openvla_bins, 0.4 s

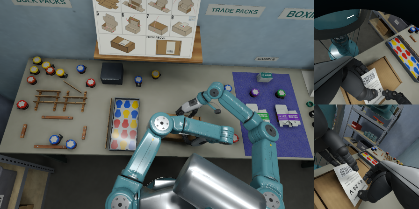R 150 65 1060, -9 57 82, -98 8 -16, 31, tips 15 24 124, 21 70 125, 4 70 125. L 151 129 1018, -44 -46 77, 31 -88 -36, 50, tips 15 -14 124, 22 -79 125, 4 -80 125. Base. Camera 1095, 5 -40 -92

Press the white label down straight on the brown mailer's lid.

126 139 140 128 128 128 83 128 128 128 128 128 128 128 128 128 128 128 128 128 128 128 134 128 128 128 127 127 128 128 128 128 128 128 128
